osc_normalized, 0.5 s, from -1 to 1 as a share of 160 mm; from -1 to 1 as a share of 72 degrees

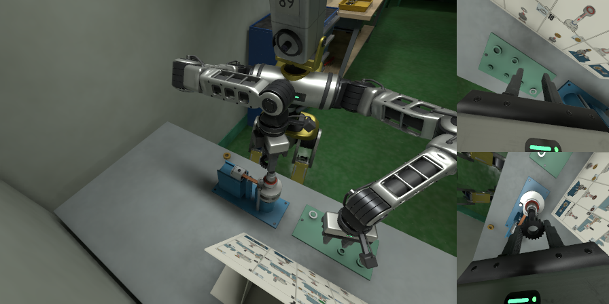R 396 9 289, 0 0 -100, 84 54 0, 44. L 490 241 132, 0 0 -100, 16 -99 0, 39. Base. Camera 786 74 764, -60 -29 -75, -38 92 -5

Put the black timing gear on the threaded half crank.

[-0.050, 0.090, -0.115, 0.000, 0.000, 0.000, 0.39, 0.000, 0.000, 0.000, 0.000, 0.000, 0.000, 0.30, 0.000, 0.000, 0.000]
